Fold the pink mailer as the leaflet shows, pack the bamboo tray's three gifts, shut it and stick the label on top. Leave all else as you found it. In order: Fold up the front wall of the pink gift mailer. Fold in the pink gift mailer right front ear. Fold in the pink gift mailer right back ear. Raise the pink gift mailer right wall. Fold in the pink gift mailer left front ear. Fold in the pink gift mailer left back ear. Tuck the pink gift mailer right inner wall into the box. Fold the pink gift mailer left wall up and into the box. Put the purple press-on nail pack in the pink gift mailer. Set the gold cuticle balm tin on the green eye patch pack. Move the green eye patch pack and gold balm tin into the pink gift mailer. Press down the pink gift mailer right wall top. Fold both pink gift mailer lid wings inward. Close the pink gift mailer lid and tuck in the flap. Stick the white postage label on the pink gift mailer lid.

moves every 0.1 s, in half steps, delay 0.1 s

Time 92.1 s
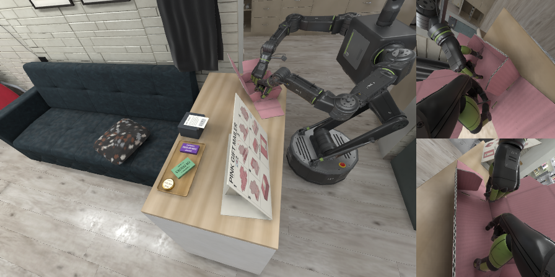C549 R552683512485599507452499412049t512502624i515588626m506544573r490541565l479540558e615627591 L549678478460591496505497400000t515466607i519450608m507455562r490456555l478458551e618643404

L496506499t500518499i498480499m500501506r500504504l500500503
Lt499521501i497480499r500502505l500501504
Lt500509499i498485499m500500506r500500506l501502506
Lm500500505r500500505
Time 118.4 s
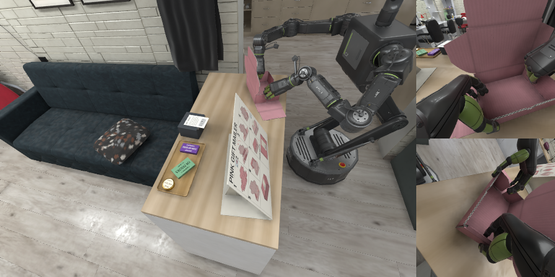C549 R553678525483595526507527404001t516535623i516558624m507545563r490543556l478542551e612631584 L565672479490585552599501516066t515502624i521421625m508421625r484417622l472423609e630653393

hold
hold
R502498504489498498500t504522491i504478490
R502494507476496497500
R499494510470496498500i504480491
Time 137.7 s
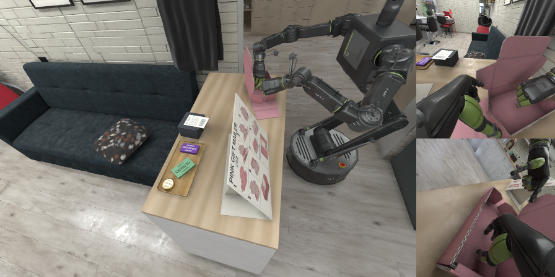C549 R554682511485599499506500400023t515520625i515574626m506543574r490540566l479539559e613640583 L553653465501575567600500499072t515512623i515394624m506456574r490460566l479461560e632647388

hold
Ri500496500
Rt503505500
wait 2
Rt503506499
Ri501496499
hold
Ri501495499
Rt503507500
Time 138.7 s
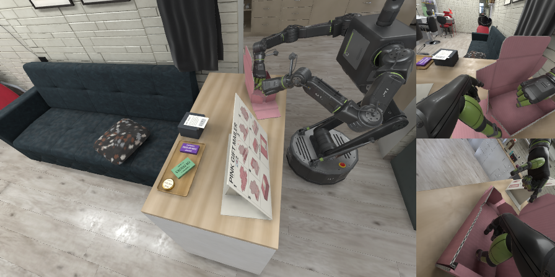C549 R553683511485599499506500400023t515520624i515574625m506543574r490540566l479539559e613640583 L553653465501575567600500499072t515512623i515394624m506456574r490460566l479461560e632647388

hold
hold
L508536497t500492502i500504502
Ri500496500 L515574495t500484501i500511502
L503590500t500483497i500512501
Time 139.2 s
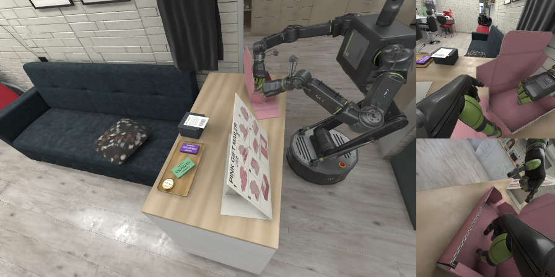C549 R553683511485599500506500400021t515521624i515572625m506543574r490540566l479539559e613640583 L555661464501575566600500499062t515505624i515400625m506456574r490460566l479461560e635650386

L486580507t500488494i500513496e509528505
Rt503507499 L486548507t500489487i500511490e502514504
Lt501490486i501513483
Ri501498500 Lt500495491i501510486
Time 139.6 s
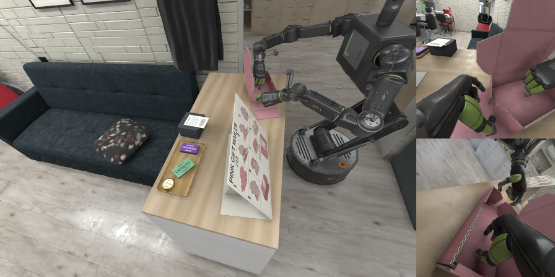C549 R553683511485599499506500400021t515521624i515571625m506543574r490540566l479539559e613640583 L553672465501575566600500499035t516487612i516418615m506456574r490460566l479461560e636654387

L499500502t500496494i500503492
Lt499500500i499499501
Ri500498500 L499500502t500496498i500502499m500500499r500500499l500500499
Ri500499500 Lt499500500i501502499m500500501r501500500l501500500
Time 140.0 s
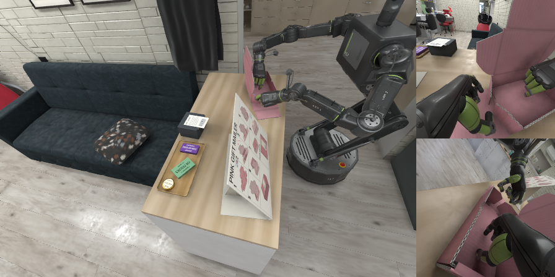C549 R553683511485599499506500400021t515521624i515571625m506543574r490540566l479539559e613641583 L553672465501575566600500499030t516484608i516421609m506456574r490460566l479461560e636654387

Lt500497500i501505498m500500499r500500499l501500499
Lt500500499i500500501m500500501r500500501l500500501
Li500499500
hold
Li500499500
Ri500499501
Ri500500501
hold
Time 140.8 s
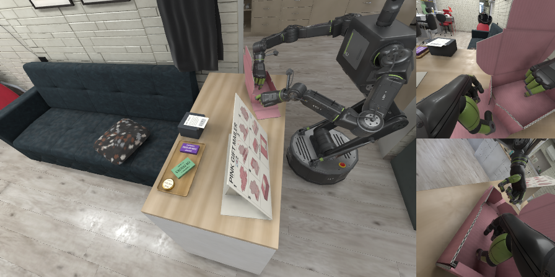C549 R553683511485599499506500400021t515521624i515571625m506543574r490540566l479539559e613641583 L553672465501575566600500499028t516482606i516423608m506456575r490460566l478461560e636654387

hold
Ri500501500
L499504504
Rt502507500 L497520521
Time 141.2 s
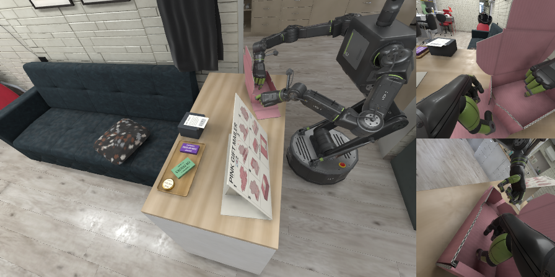C549 R553683511485599498506499400021t515521624i515572626m506543574r490540566l479539559e613641583 L553672465501575566600500499028t516482606i516423608m506456575r490460566l478461560e636654387

L497534540
L495530549
Ri500501500 L495516551502500501500
L495508551
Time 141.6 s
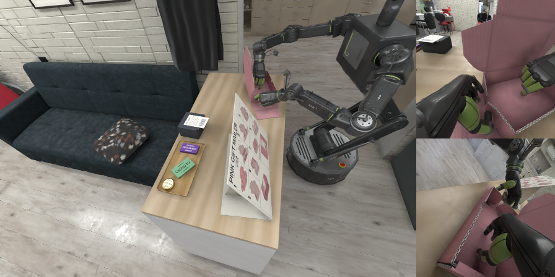C549 R553683511485599499506500400021t515522625i515572625m506543574r490540566l479539559e613641583 L553678473501575567600500499028t516482606i516423608m506456575r490460566l478461560e634657391

L497504543
L499498507
L499494470t501500500
Rt502505500 L501492450
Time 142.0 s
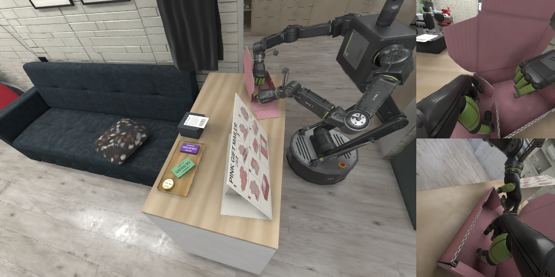C549 R553683512485599499506500400021t515522624i515573625m506543574r490540566l479539559e613640583 L553678476500574567600500499028t516482606i516424608m506456575r490460566l478461560e632659394

L502492452
L499494470
hold
hold
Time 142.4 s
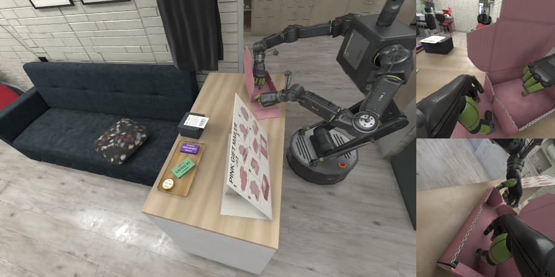C549 R553683511485599500506500400021t515522625i515572625m506543574r490540566l479539559e613640583 L553677470500574567600500499028t516482606i516424608m506456575r490460566l478461560e635657390

Rt502505499
hold
Rt503504499
L497502500
L494502500
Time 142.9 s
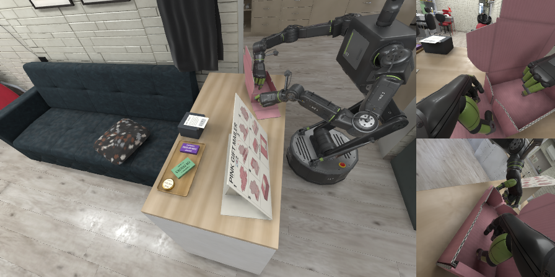C549 R553683511485599499506500400021t515521624i515572625m506543574r490540566l479539559e613641583 L553677470500574567600500499028t516482606i516424608m506456575r490460566l478461560e635657390

hold
Rt502504500
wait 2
R502528501t502504501 L499498486492510506500
R502526501 L499496473483520514500
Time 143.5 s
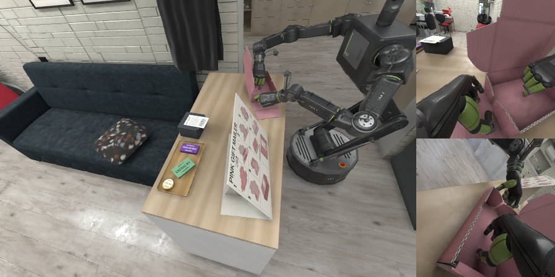C549 R553683511485599499506500400021t515521624i515572625m506543574r490540566l479539559e613641583 L553677470501575566600501498028t516482606i516424608m506456575r490460566l478461560e635657390

Ri500502501 L499496467478524516500
R502526501 L501496469478526516500
Rt502504500 L501494472480526517500
L501496472480524517500
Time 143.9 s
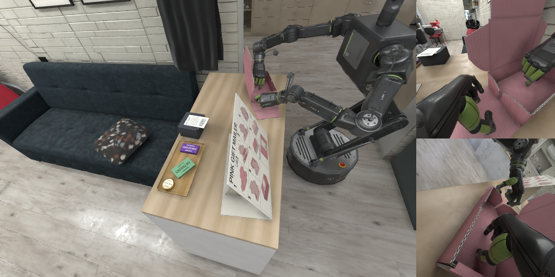C549 R553682511486599500506500400021t515522625i515572625m506543574r490540566l479539559e613640583 L553676463502584555598510481028t516482606i516424608m506456575r490460566l478461560e636654388

L499496470480524517500
L501494472480526517500
L501494472480526517500
Rt502503499 L499496473479524519500
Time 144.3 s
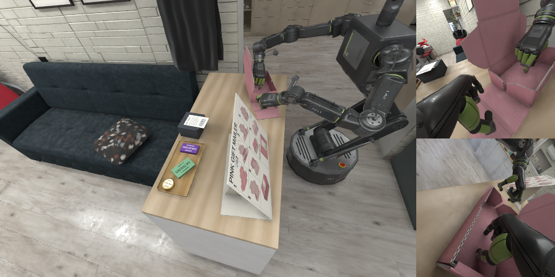C549 R553682511486599499506500400021t515522625i515572626m506543574r490540566l479539559e613640583 L553675455499592539589519459028t516482606i516424608m506456575r490460566l478461560e637651386

L500498476480524517500
L500496476478524516500
L498496475478524516500e501484493
Ri500503500 L500496476480526517500
